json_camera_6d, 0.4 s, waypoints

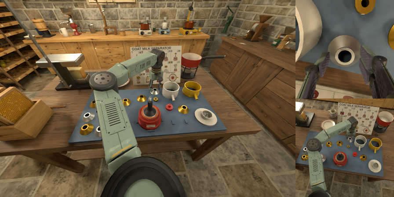R 56 -79 757, 0 70 71, -94 24 -24, 56. Base. Head -5 45. Camera 529, 0 -71 -71
{"arm": {"position": [0.056, -0.079, 0.757], "rotation": [0.343, 0.668, -0.661, -0.939, 0.243, -0.243], "gripper": 0.056}, "base": [0.000, 0.000, 0.000], "head": [-0.086, 0.785]}

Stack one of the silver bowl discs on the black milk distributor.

{"arm": {"position": [0.056, -0.080, 0.756], "rotation": [0.343, 0.668, -0.661, -0.939, 0.243, -0.242], "gripper": 0.009}, "base": [0.000, 0.000, 0.000], "head": [-0.086, 0.785]}
